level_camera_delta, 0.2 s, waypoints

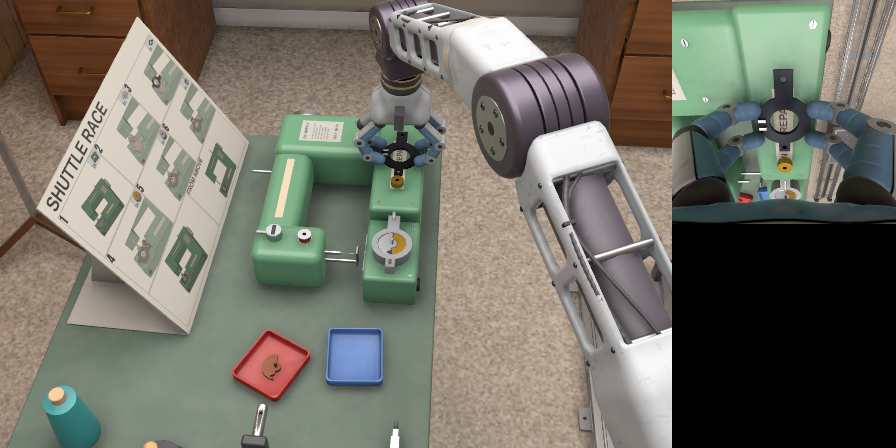R 64 911 948, 0 100 0, 99 0 -11, 45, tips 19 -30 131, 18 31 131, -18 31 131, -18 -30 131. Base. Camera 999, -3 75 66, 100 4 0

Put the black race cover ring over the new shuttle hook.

R500501500500500500485t500501502i500494498m500494498r500508498
